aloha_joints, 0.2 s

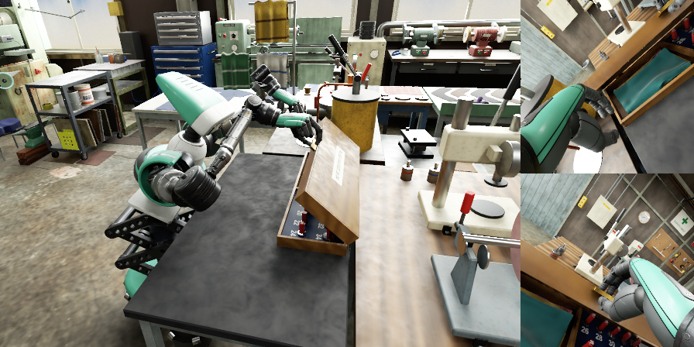R joints 142 47 -76 114 54 -89 68, 623 -137 191, 54 -5 -84, 84 -9 54, 8, tips 16 37 123, 23 60 124, 6 59 123, -10 43 56, -22 42 51. L joints 133 46 -57 113 81 -101 50, 531 121 163, 13 -2 -99, -97 22 -14, 28, tips 15 -25 124, 24 -68 126, 6 -68 125, -10 -40 66, -21 -39 59. Torso joints 39. Base. Camera 624 -1121 606, -16 87 -47, 99 16 -3
[2.313, 0.809, -0.989, 1.970, 1.415, -1.761, 0.877, 0.29, 0.015, -0.025, 0.124, 0.024, -0.068, 0.126, 0.006, -0.068, 0.125, -0.010, -0.040, 0.066, -0.021, -0.039, 0.059, 2.478, 0.826, -1.328, 1.996, 0.934, -1.560, 1.180, 0.08, 0.016, 0.037, 0.123, 0.023, 0.060, 0.124, 0.006, 0.059, 0.123, -0.010, 0.043, 0.056, -0.022, 0.042, 0.051, 0.039, 0.000, 0.000, 0.000]

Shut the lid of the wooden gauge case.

[2.314, 0.807, -0.990, 1.964, 1.414, -1.761, 0.873, 0.30, 0.015, -0.025, 0.124, 0.024, -0.068, 0.126, 0.006, -0.068, 0.125, -0.010, -0.040, 0.066, -0.021, -0.039, 0.059, 2.467, 0.836, -1.335, 2.023, 0.924, -1.563, 1.199, 0.08, 0.016, 0.039, 0.122, 0.023, 0.062, 0.124, 0.006, 0.063, 0.125, -0.010, 0.043, 0.056, -0.021, 0.041, 0.051, 0.039, 0.000, 0.000, 0.000]
